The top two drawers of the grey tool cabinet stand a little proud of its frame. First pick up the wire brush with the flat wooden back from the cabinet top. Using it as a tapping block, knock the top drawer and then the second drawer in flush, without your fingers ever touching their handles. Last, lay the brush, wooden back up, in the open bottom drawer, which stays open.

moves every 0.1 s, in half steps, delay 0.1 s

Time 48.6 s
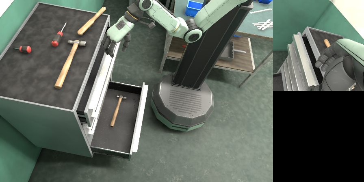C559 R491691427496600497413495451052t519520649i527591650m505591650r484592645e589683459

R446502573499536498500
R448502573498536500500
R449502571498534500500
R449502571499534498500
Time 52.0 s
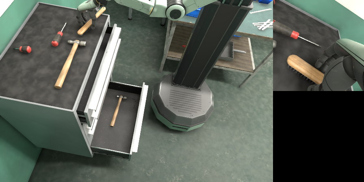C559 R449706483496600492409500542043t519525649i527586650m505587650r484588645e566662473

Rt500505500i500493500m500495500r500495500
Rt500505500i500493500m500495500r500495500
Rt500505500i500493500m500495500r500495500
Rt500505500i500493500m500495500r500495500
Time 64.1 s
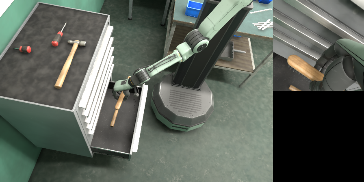C559 R501792412502599490403505524024t519532649i527576650m505574650r483573645e599693447

R500548500e493536496
R500544500e495536497
R500538500e500538500
R500536500e500540500
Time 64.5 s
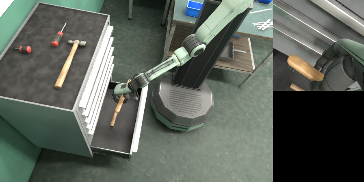C559 R501802412502599489403505524024t519532649i527576650m505574650r483573645e598701446

R500538500e500540500
R500540500e500540500
R500538500e502542500
R500538500e502542500
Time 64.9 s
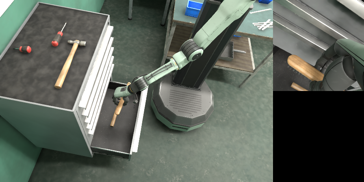C559 R501812412502599490403505524024t519532649i527576650m505574650r483573645e598710446

R502542500e500540500
R500540500e500540500
R500540500e500540500
R500538500e502540500
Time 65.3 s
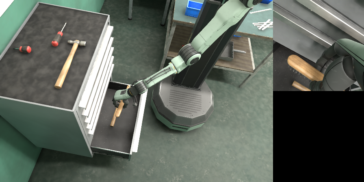C559 R501821412502599490403505524024t519532649i527576650m505574650r483573645e598719446

R500534500e504542501
R500536500e502542500
R500540500e500540500
R500540500e500540500
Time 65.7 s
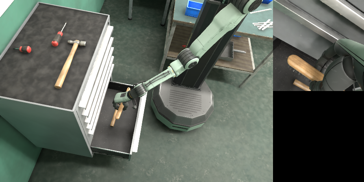C559 R501831412502599490403505524024t519532649i527576650m505574650r483573645e598728446

R500538500e502540500
R500538500e500540500
R500538500e500540500
R500538500e502540500
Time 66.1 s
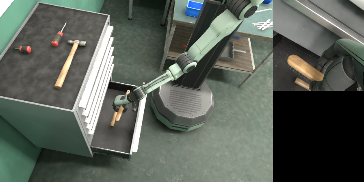C559 R501839412502599490403505524024t519532649i527576650m505574650r483573645e598737446

R500538500e500540500
R500538500e500540500
R500534500e504542501
R500528500e509546504
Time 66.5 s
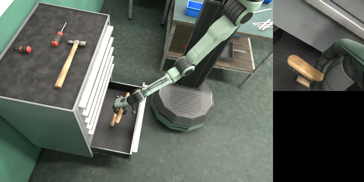C559 R501848412502599490403505524024t519532649i527576650m505574650r483573645e598746446

R500518500e509534504
R500508500e504514501
hold
hold
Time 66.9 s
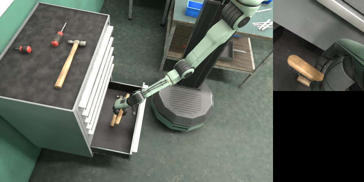C559 R501849412502599490403504524024t519532649i527576650m505574650r483573645e599751447

hold
hold
R500502500
R500510500e500512500
R500522500e502526500
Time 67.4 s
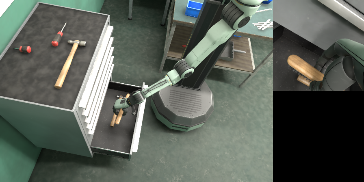C559 R501851412502599490403505524024t519532649i527576650m505574650r483573645e599751447

R500532500e502536500
R500540500e500538500
R500548500e495536497
R500550500e493534496
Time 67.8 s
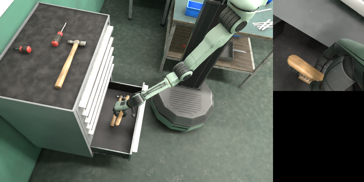C559 R501860412502599489403505524024t519532649i527576650m505574650r483573645e599759446

R500542500e496536499
R500534500e502540500
R500536500e502540500
R500540500e500540500
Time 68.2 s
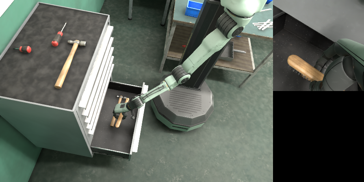C559 R501870412502599490403505524024t519532649i527576650m505574650r483573645e598768446

R500540500e500540500
R500538500e502540500
R500538500e500540500
R500540500e500540500
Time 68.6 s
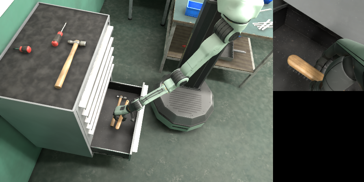C559 R501878412502599490403505524024t519532649i527576650m505574650r483573645e598777446

R500540500e500540500
R500538500e502540500
R500536500e502540500
R502538500e502540500
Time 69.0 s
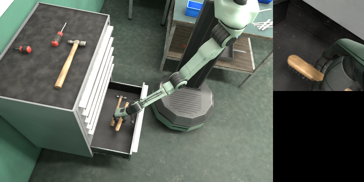C559 R501887412502599490403505524024t519532649i527576650m505574650r483573645e598786446

R500538500e500540500
R500538500e502542500
R500536500e502542500
R500534500e503542503
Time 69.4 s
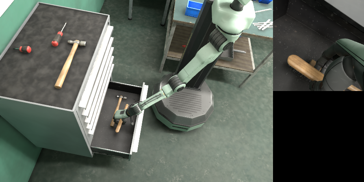C559 R501897412502599490403505524024t519532649i527576650m505574650r483573645e598795446

R500524500e507542504
R500514500e505528503
Ri499485495m500494497r501496499
hold
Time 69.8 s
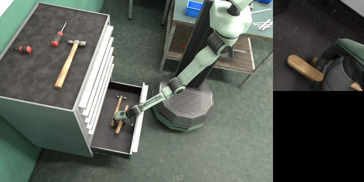C559 R501899412502599490403504524024t519532649i527576650m505574650r484573645e599801447

hold
hold
hold
R500512500
R500524500
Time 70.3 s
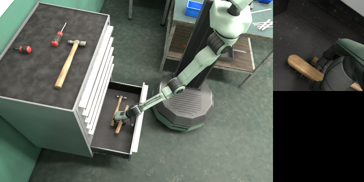C559 R501900412502599490403504524024t519532649i527576650m505574650r484573645e598800446

R500528500
R500524500
R500512500
hold
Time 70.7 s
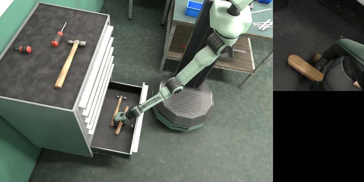C559 R501906412502599489403505524024t519532649i527576650m505574650r484573645e594797444

hold
R500500500t501519495i500488497m500496499r501497499
Rt500507499i500496499m500498500r500499500
Rt500499500i500501500m500501500r500501500
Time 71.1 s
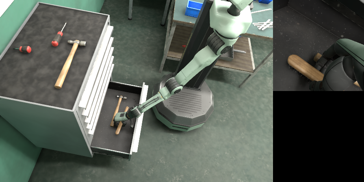C559 R501906412502599490403505524026t519531649i527576650m505575650r484573646e594797444

hold
Ri500501500r500501500
Rt500500499i500501500m500501500r500501500
Rt500498500i500503500m500503500r500503500
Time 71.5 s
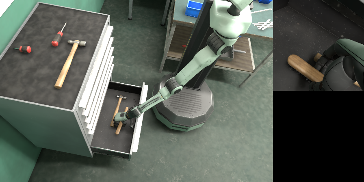C559 R501906412502599490403505524029t519529649i527578650m505576650r484574646e594797444

Rt500494500i500507500m500510500r500509500
Rt500492500i500510500m500512500r500511500
Rt500495500i500507500m500509500r500511500
Rt500499500
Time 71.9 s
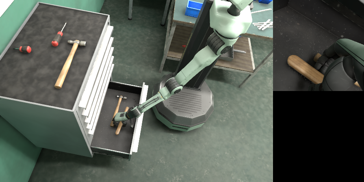C559 R501906412502599490403505524046t519522649i527587650m505587650r484585646e594797444

Rt500502500
R500498500
R500482500
R500462500
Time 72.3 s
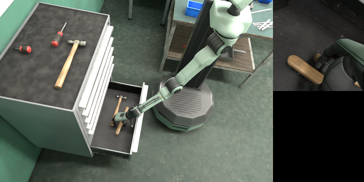C559 R501903412502599490403505524044t519524649i527587650m505588650r484588646e595798445

R500450500
R500442500
R500432500
R500418500
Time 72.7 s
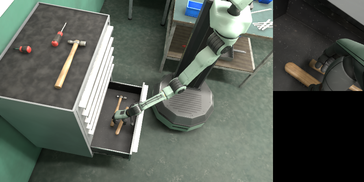C559 R501891412502599490403504524044t519524649i527587650m505588650r484588646e604804449

R500408500
R500402500
R500400500
R500402500
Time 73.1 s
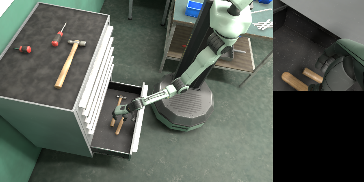C559 R502867412501599489403504524044t519524649i527587650m505588650r484588646e609806451

R498402500
R498408500
R498420500
R498438500
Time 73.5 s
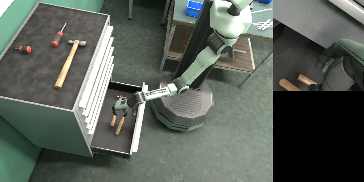C559 R501849412501599489403504524044t519524649i527587650m505588650r484588646e608806451

R498456500
R500478500
hold
hold
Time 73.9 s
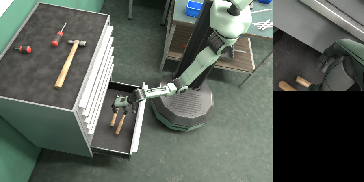C559 R502843412502599490403504524044t519524649i527587650m505588650r484588646e607805450

hold
hold
hold
hold
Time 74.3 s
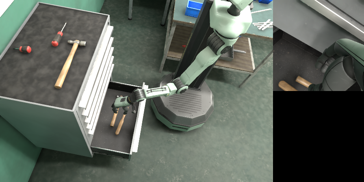C559 R501843412502599490403505524044t519524649i527587650m505588650r484588646e607805450

hold
hold
